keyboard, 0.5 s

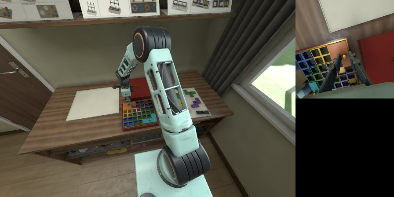R -156 649 506, -1 100 1, -17 -1 99, 29. Base. Camera 734, 0 77 64, 100 0 0

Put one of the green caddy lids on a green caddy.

> d37 r38 w12 e3
